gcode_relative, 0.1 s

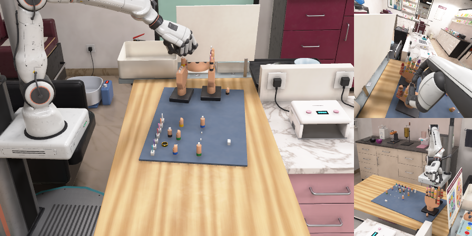R 603 312 201, 11 33 -94, 98 -18 5, 7, tips 25 45 155, 26 82 157, 9 64 89, -15 61 80, -31 59 72. Base. Camera 714 -1308 823, -8 86 -50, 100 8 -2

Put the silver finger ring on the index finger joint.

G91 G1 X0.1 Y-0.3 Z-0.2 A0.1 B0.2 C0.0 S0.0
